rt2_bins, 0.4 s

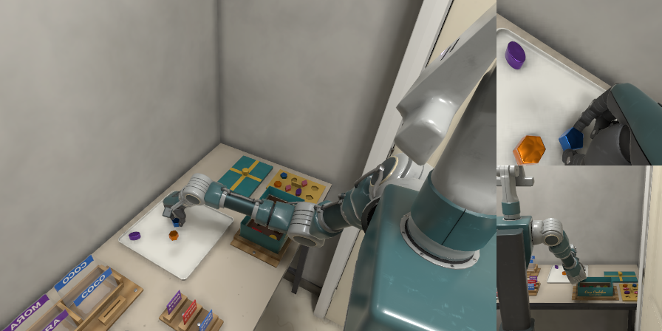R 640 -269 825, 0 0 -100, 97 -26 0, 12, tips 15 27 124, 16 64 125, 7 44 71, -10 40 62, -21 39 56. Base. Camera 170 287 1628, 29 -72 -63, -92 -40 4

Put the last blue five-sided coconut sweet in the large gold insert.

0 127 119 139 128 129 124 255 128 128 128 128 128 128 128 128 126 128 128 126 128 129 126 128 128 128
